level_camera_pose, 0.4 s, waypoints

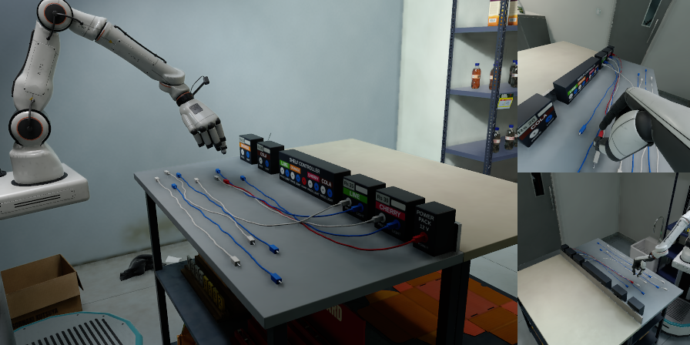R -152 367 1594, 29 92 24, 50 7 -87, 6, tips 21 46 177, 22 86 178, 9 62 106, -14 57 94, -31 55 84. Base. Camera 492, -1 28 96, 100 4 0
R462592649529592524550507413006t500500500i500500500m500500500r500500500l500500500 B500500500

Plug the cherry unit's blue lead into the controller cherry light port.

R467594646517591537571515431007i499500500m500499500
